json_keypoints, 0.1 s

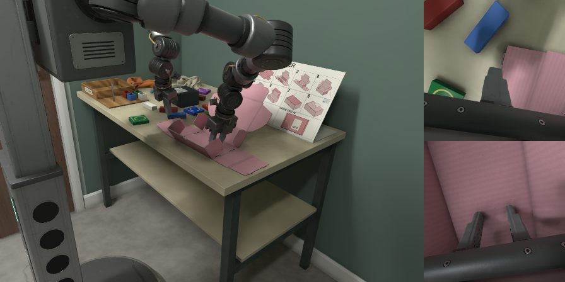R 479 -72 17, -2 27 -96, 100 6 0, 38. L 467 235 55, 23 14 -96, 5 -99 -14, 0. Base. Camera -215 -874 521, 58 69 -42, 78 -63 3
{"right": {"points": [481.2, -105.3, 132.2, 450.5, -74.1, 16.9, 507.9, -70.8, 16.8]}, "left": {"points": [438.4, 217.2, 170.2, 467.1, 224.6, 53.5, 466.0, 244.4, 56.2]}, "base": [0.0, 0.0, 0.000]}

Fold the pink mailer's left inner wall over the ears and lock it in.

{"right": {"points": [481.9, -105.2, 120.1, 450.5, -73.7, 5.0, 508.4, -70.4, 4.7]}, "left": {"points": [439.3, 274.4, 133.3, 470.5, 237.7, 23.0, 469.3, 257.4, 17.9]}}
